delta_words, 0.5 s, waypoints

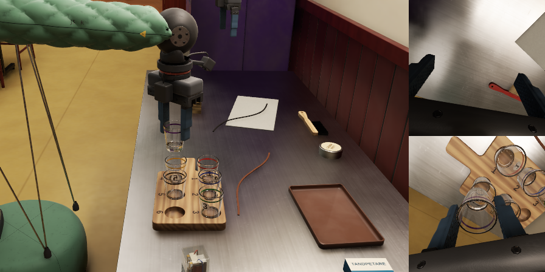R -51 386 839, 0 100 0, 79 0 -61, 47. L 90 309 1519, 0 100 0, 26 0 -97, 110. Camera 516, 1 43 90, 100 -3 0

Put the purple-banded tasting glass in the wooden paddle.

R right 11 down 1 near 138 tipaway 0 close 10 L right 0 tipaway 0
